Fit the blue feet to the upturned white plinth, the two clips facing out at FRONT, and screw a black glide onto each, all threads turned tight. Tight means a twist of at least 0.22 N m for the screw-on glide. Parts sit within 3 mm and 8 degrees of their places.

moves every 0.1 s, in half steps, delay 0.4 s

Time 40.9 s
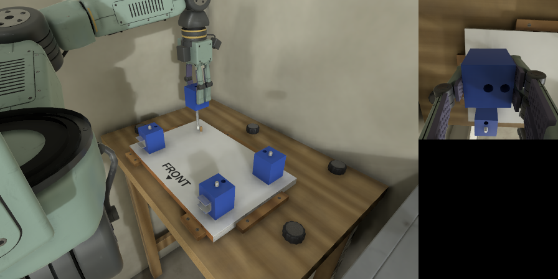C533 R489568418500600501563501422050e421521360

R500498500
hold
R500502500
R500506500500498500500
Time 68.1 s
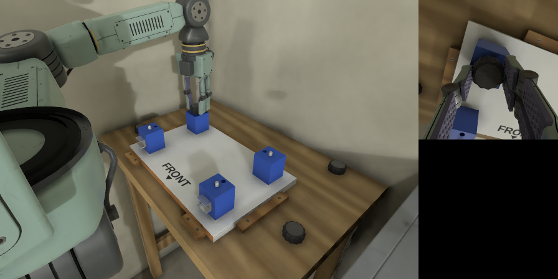C533 R489576418500600500578500438038e419531362

R500502500500620500500
R500502500500620500500e501504502
R500502500500620500500e501484497
R500502500500620500500
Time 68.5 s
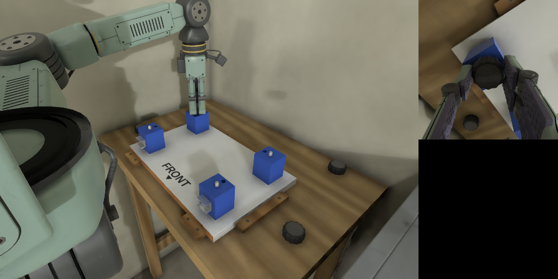C533 R489576418500600500500500400038e419531363

R500502500500620500500
R500502500500622500500
R500502500500618500500
R500502500500604500500
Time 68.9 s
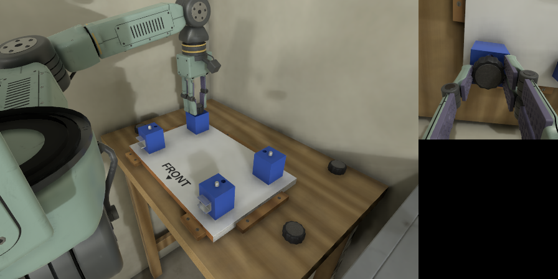C533 R489576418500600500423500437038e419531363

R500502500500584500500
R500502500500548500500
hold
hold
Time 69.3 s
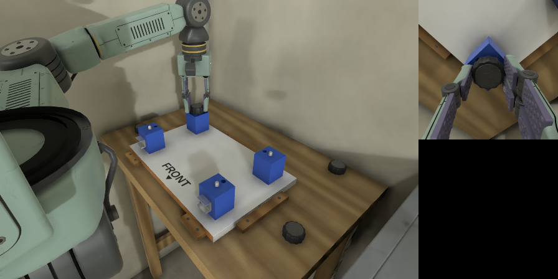C533 R489576418500600500402500520038e419534363

hold
R500502500500464500511
R500502500500426500500
R500500500500402500500
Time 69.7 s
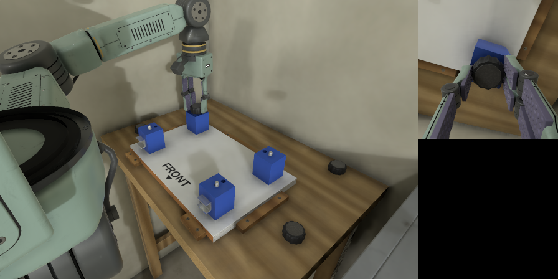C533 R489577418500600500418500557038e420535364

R500498500502396499500
R500498500500390500500
R500500500500390500500
R501500502500390500500
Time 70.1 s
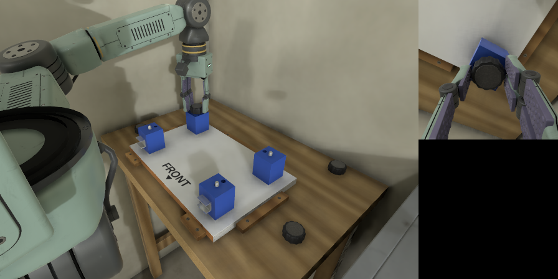C533 R489577417500600500406500533045e419534363

R500500500500388500500
R500500500500388500500
R500500500500390500500
R500500500500388500500
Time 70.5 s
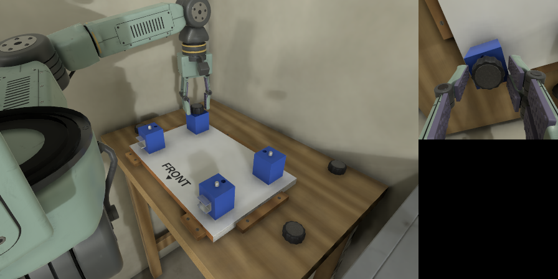C533 R489577417500600500410500456049e419531363

R500500500500390500500
R500500500502390499500
R500500500500388500500
R500500500500388500500
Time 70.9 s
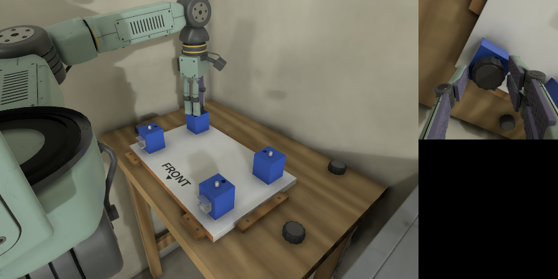C533 R489577418500600500473500404049e419528362

R500500500500388500500
R499500498500390500500
R500498500500388500500
R500500500500388500500e499498498
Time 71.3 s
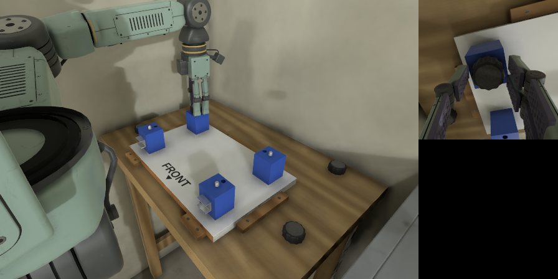C533 R489577418500600500552500414049e420523361

R500500500500388500500
R500500500500390500500e501494497
R500498500500388500500e498506501
R500500500500390500500
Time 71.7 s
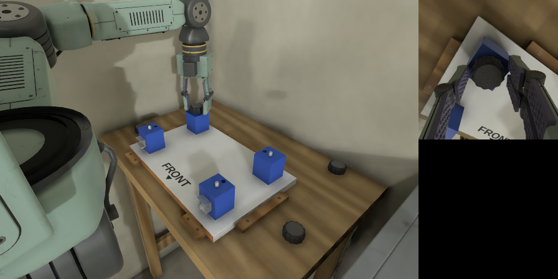C533 R489577417500600500598500480049e420518359

R499502503500392500500e501492497
R500500500500402500500e499508503
R500500500500422500483
R500500500500470500500
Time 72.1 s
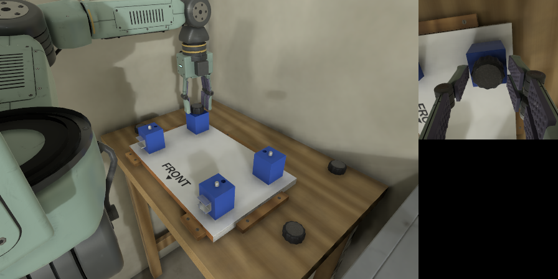C533 R489577417500600500580500559049e420519359

R500498500500524500500
R500500500500572500500
R501500502500604500500
R501500502500618500500e496530509
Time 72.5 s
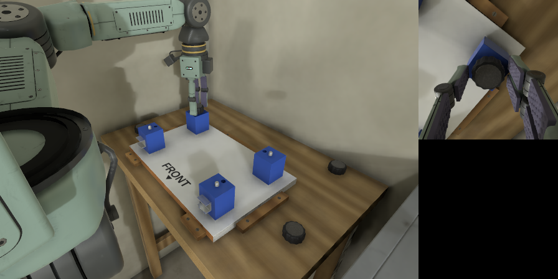C533 R489577418500600500522500598048e420519359

R501500502500622500500
R501500502500620500492
R501500502502620499500
R501500502500620500500
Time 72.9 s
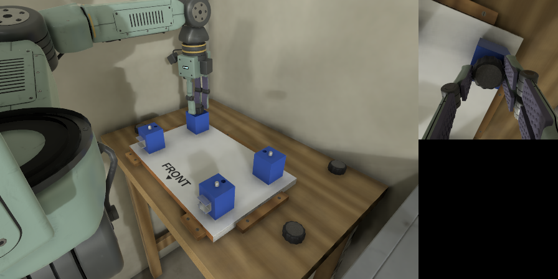C533 R489577417500600500560500580038e420521360

R501500502500622500500
R501500502500622500500
R500500500500620500500
R502500499500622500500
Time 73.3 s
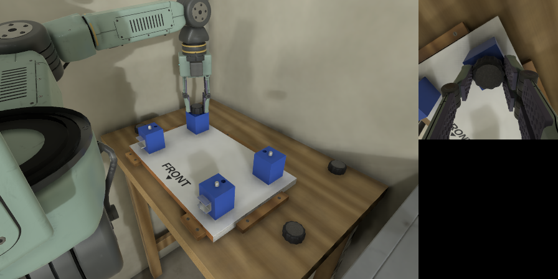C533 R489577417500600500600500504038e419527361

R502500499500620500500
R502500499499620498500
R500500500500614500500e498492497
R500500500500600500500
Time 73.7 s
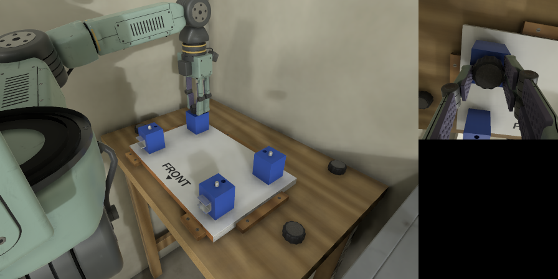C533 R489577418500600500565500424038e419530362

R500500500500578500500
R500500500500556500500
R500500500500544500500
R500500500500538500500
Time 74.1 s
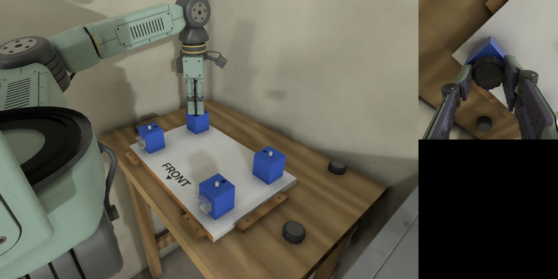C533 R489577418500600500484500401038e419532363

R500500500500538500500
R500500500500538500500
R500500500500536500500
R500500500500536500500
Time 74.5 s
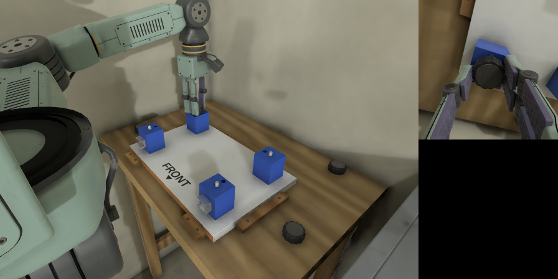C533 R489577418500600500441500420038e419532363

R500500500500538500500
R500500500500538500500e502488499
R500500500500536500500e498476494
R500500500500528500500
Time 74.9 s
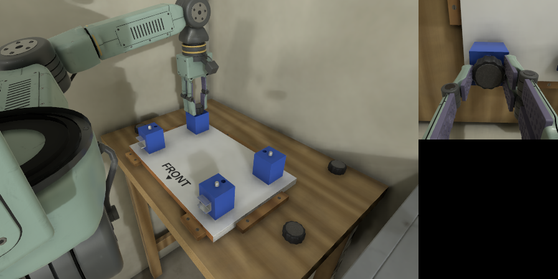C533 R489577418500600500421500439038e419533363

R500500500500488500500e502508503
R500500500500478500500
hold
hold
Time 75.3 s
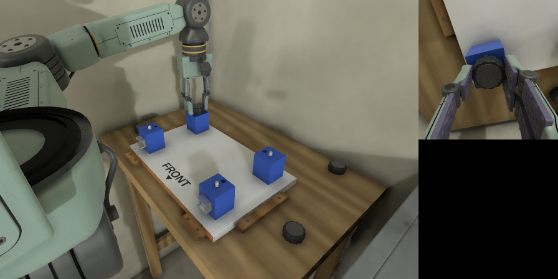C533 R489577418500600500407500462038e419531363

hold
R500500500500514500490
R499500498500530500500
R499500498500536500500
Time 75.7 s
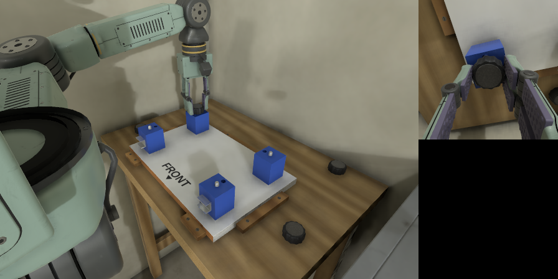C533 R489577418500600500409500458038e419532363

R500500500498530501500
R500500500498518501500
hold
hold
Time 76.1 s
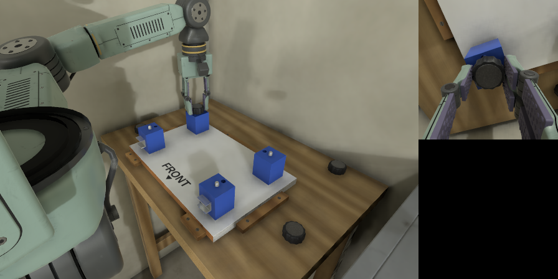C533 R489577418501600500404501470039e419533363

R500500500501504502510
R500500500501504502509
R500500500500502500500
hold
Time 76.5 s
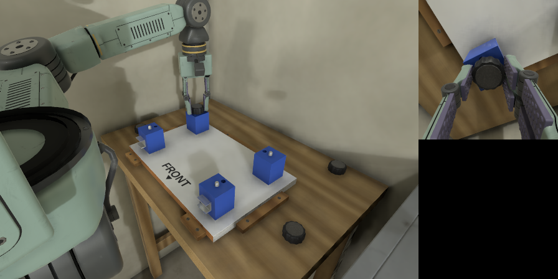C533 R489577417500600500402500480038e419533363

R500498500500500500509
R500488500
R498476501500498500500e501474494
R487464501500488500500e495454484
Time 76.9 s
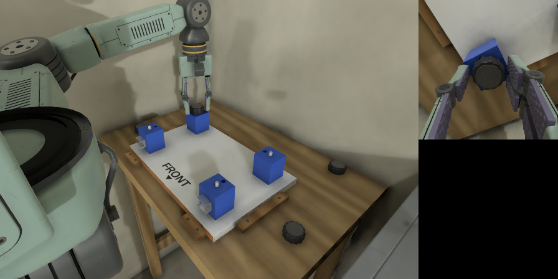C533 R489577417500600500402500481047e419533363

R466462503500470500500e484458479
R430478509500438500500
R400502514500410500500
R379536515500394500500
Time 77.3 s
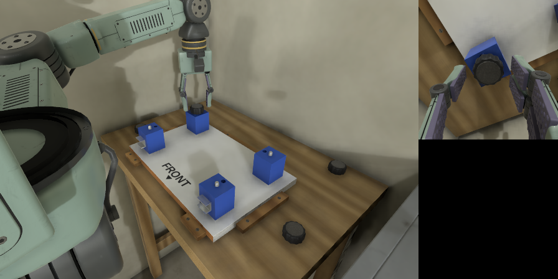C533 R489573418500600500402500480056e420530363

R375562513500390500500
R376580514500390500500
R388582514500398500500
R421560510500428500500
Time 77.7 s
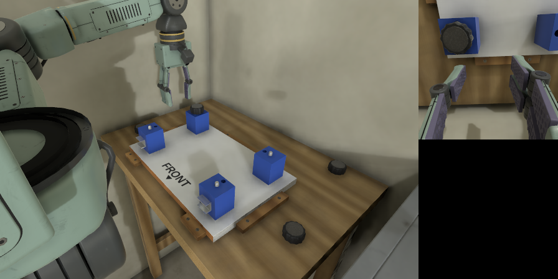C533 R472571420500600500425500434056e412524356

R453536504501458502500
R479514501501482502500
hold
hold
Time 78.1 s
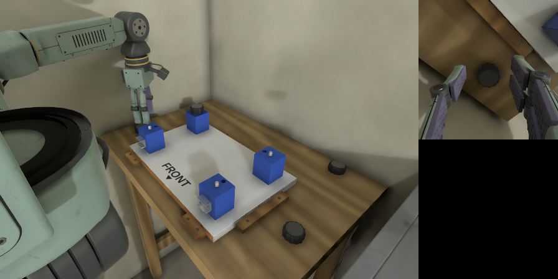C533 R447587422501600499492499400056e399530347

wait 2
R501514502
R502528503
R501532502
R500524500500500500475
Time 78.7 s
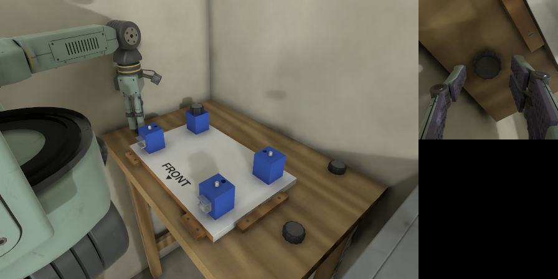C533 R443590423500600500504500400056e397531345

R500512500
R500504500
hold
R500500500
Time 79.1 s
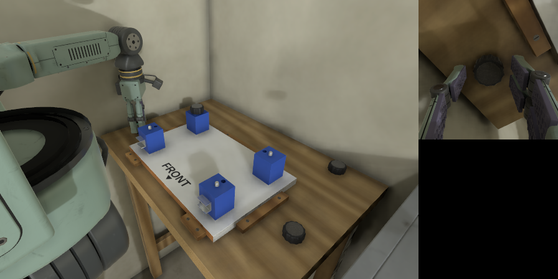C533 R444594423500600500504500400056e397533346

hold
hold
hold
R500500500500500500490
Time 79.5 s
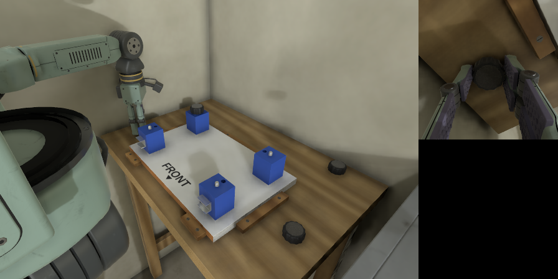C533 R444596423500600500504500400038e397534346

hold
hold
hold
hold
R501492497500490500500
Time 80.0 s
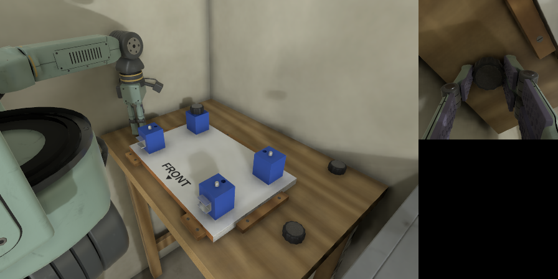C533 R444596423500600500504500400038e397534346

R505478492500474500500
R508452483500446500500
R513430475500418500500
R516418469500402500500
R518416465500392500500
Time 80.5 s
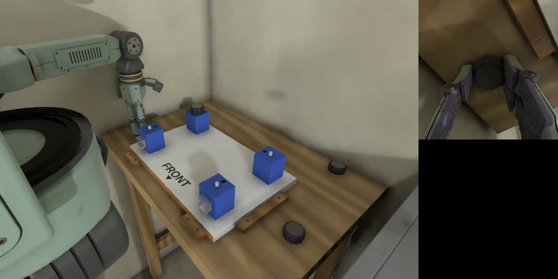C533 R444596423500600500507500400038e397534346

R516436466500392500500
R517460468499394498500e498478485
R517482468499390498500e493496488
R516496466499388498500e490506492
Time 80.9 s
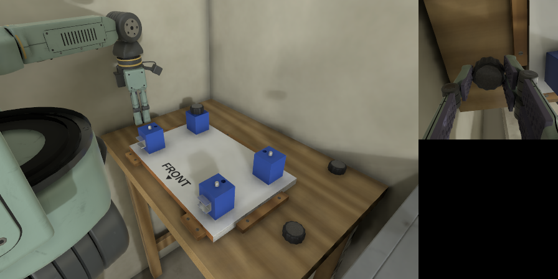C533 R446582418500600501558501418038e396524342

R517500468500390500500e493496488
R517500468500392500500e492502491
R516500466499392498500e494498490
R516500466499390498500e490508492
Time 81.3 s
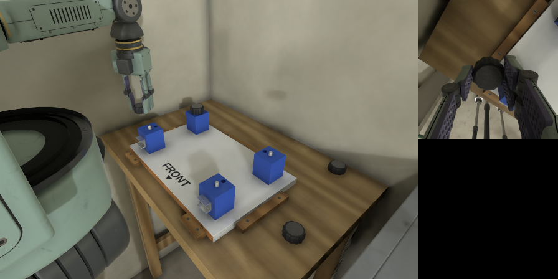C533 R450573412500600501597500475038e396517338

R517500468499392498500e495498492
R517500468499392498500e494506494
R516500469500396500500e495500492
R515500472500404500500e500484488
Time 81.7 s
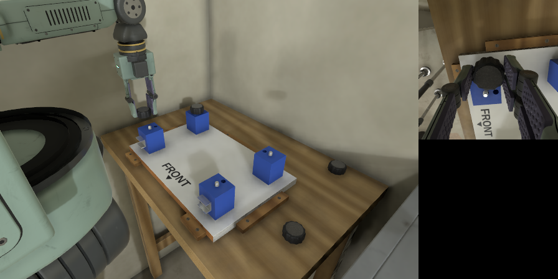C533 R453572404500600501584500554038e394517335

R510500479499432498500
R505500490499462498500
R502504496500484500500
hold
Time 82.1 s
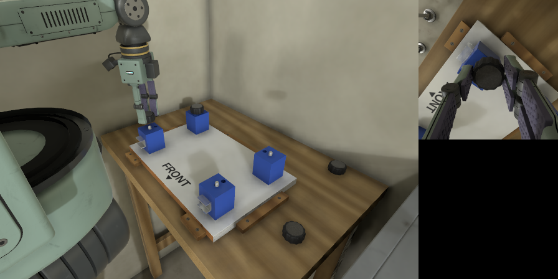C533 R457572397500600501520499598038e392518333

R500504500
hold
R500500500
hold
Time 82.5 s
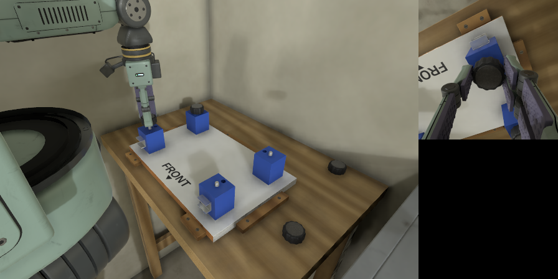C533 R459573393500600500476500597038e393514331

hold
R500502500
R498506501
R498510501497500499500
R500510500
R500508500500500500500
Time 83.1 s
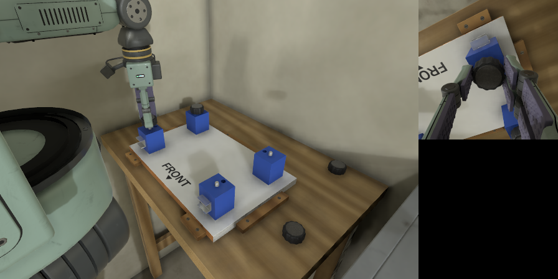C533 R459573393500600501476499597038e393514332

R500506500502506499500
R500504500502534499500
R500502500500570500500
R500502500500598500500
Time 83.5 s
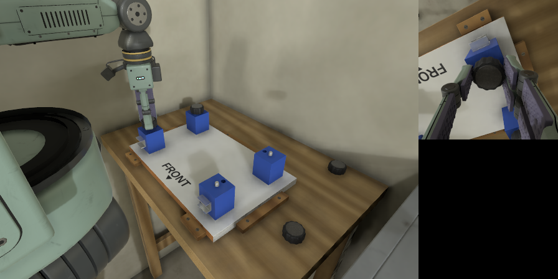C533 R459575393500600499476501597038e393515332

R500502500500614500500
R500502500500618500500
R500502500500620500500e495544515
R502502499500620500500
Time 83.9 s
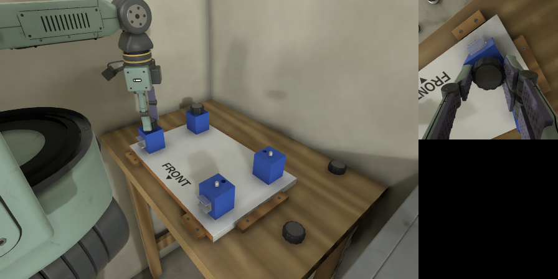C533 R459576394500600500501500600038e392518333

R502502499500622500500
R502502499500618500500e498506501
R502502499500616500500
R502502499500588500500
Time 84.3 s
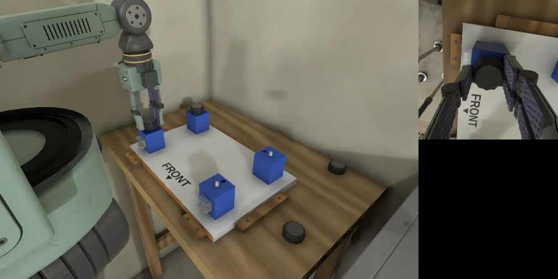C533 R459576394500600500576500565038e391526335

R502502499500558500500
R501502497500544500500e498498497
R501502497500540500500e502474492
R501502497500540500500
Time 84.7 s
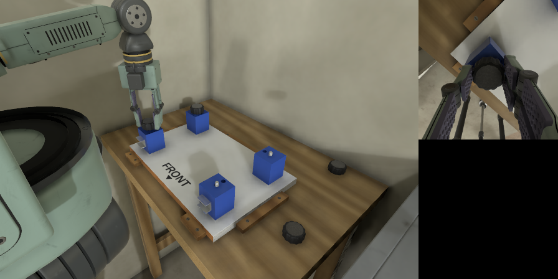C533 R459576394500600500600500493038e390530337

R501502497500546500500
R501502497498572501500
R501502497498600501500e503492501
R501502497500616500500
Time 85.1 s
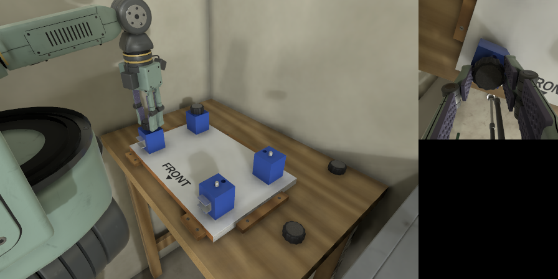C533 R459576394500600500585500447038e390529336

R501502497500622500500e499510503
R501502497500618500500e502494499
R501502497500620500500
R499502498501622502500e500500500
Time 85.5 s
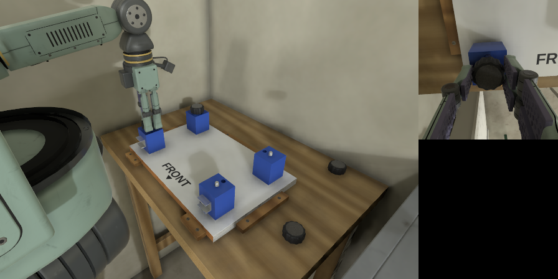C533 R459576394500600500547500412038e390529337

R499502498500618500500e501492497
R499502498500620500500
R499502498500620500500e498498497
R499502498500622500500e501492497
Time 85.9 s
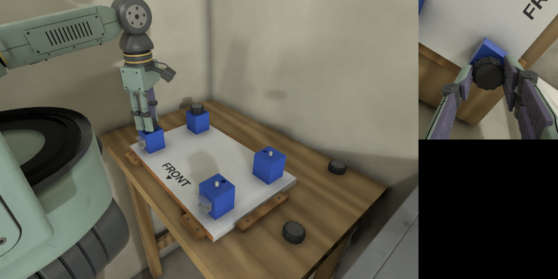C533 R459576394500600500460500408038e390530337

R499502498500618500500
R499502498500604500500
R499502498500584500500
R500502500500550500500
